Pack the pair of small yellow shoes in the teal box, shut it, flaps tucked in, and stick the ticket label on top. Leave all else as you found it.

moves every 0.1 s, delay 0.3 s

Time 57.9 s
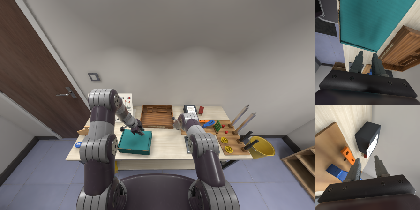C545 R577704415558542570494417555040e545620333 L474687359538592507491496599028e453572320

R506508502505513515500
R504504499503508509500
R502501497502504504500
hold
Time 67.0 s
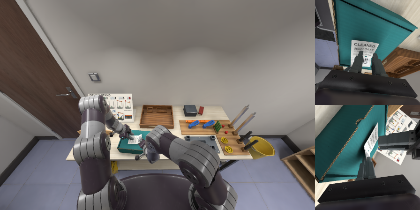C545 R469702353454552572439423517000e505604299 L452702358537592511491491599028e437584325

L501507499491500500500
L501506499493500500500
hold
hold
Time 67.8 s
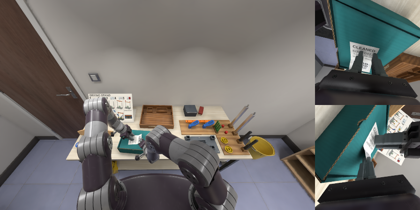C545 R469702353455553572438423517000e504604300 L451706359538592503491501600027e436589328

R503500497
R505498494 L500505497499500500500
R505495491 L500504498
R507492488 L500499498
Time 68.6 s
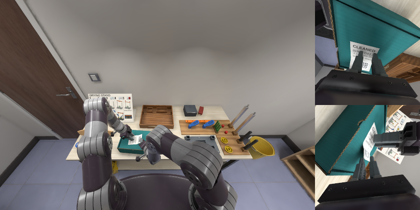C545 R470700350454553571439423517016e505601298 L451706358538592502491501600028e436589328

R535480491 L511510497501500500500
R535481494 L502508498506500500500
R534483496 L500504497510500501500
R528487498 L500499497507500501500
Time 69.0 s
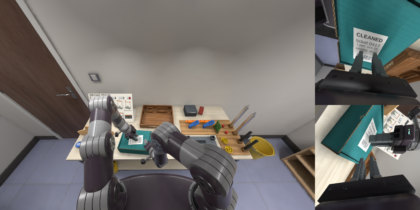C545 R481691344454553571439423517016e511592296 L461705357538593502491502600028e443587328

R520491499 L503494496
R510495499 L518495495
R503499498 L532499494
L525506494
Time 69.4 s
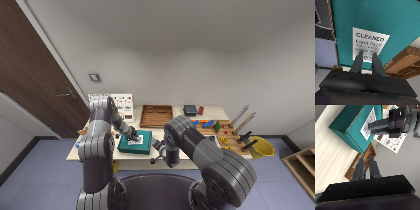C545 R496683343454553571438423517016e523584298 L461706357537592511491492599028e443586327

L510511496
L502508498495500499500
L500504499490500498500
L499499499493500499500
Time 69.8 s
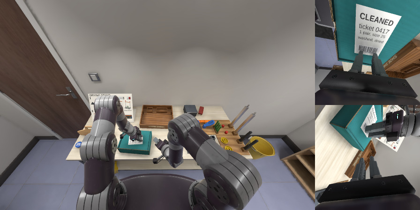C545 R499682342454553572438423517016e525583298 L470705356536592511491492599028e450585327

L499495499
L501495498
L501497497500500500500
hold
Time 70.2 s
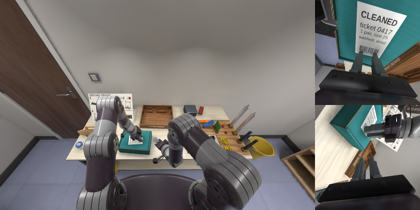C545 R499682343454553572438423517016e525583298 L470706356538593502491502600028e450587329

hold
hold
hold
hold
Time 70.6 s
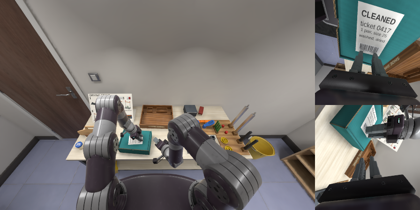C545 R499682342454553572438423517016e525583298 L470704356538593501491502600028e450585328

R500501499
hold
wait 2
R500501498500500500540 L501495498500500500532
R500501498500500500540 L500489498
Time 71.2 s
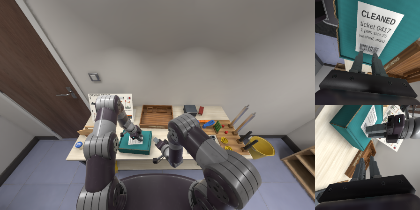C545 R499682343454553572438423517016e525583298 L470704356538593501491502600028e450585328

R500500498500500500536 L496482497
L490476496
L479477494
L468481494
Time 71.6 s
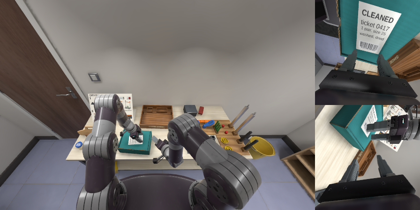C545 R499682343454553572438423517057e525583298 L470701356538593501491502600060e450583327

L459484493
L456486492500500500500
L457488492
L461490493
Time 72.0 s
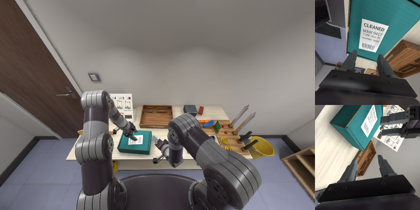C545 R499682343454553572438423517060e525583298 L459691354538593502491502600060e444575322

L472493495
L483496496
L492499497
hold
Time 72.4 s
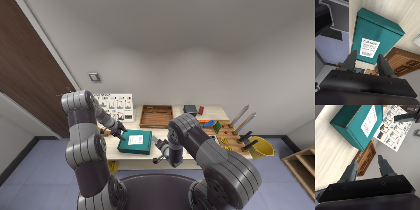C545 R499682343454553572438423517060e526583298 L441685352538593502491502600060e433571316

hold
hold
hold
hold
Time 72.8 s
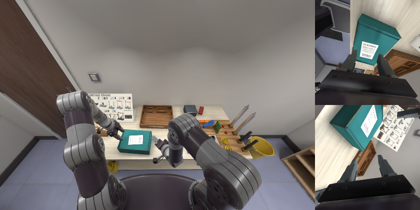C545 R499682343454553572438423517060e525583298 L437685351538593502491502600060e430571315

hold
hold
hold
hold
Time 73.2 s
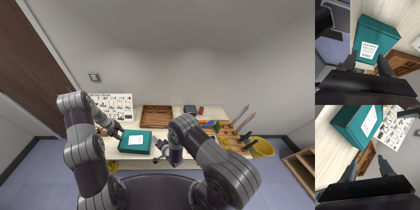C545 R499682343454553572438423517060e525583298 L437685351538593501491502600060e430571315

hold
hold
hold
hold
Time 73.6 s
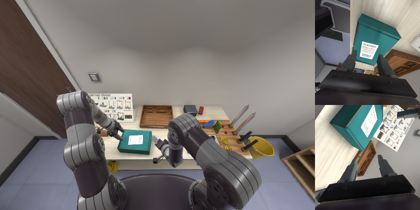C545 R499682343454553572438423517060e525583298 L437685351538593501491502600060e430571315

done
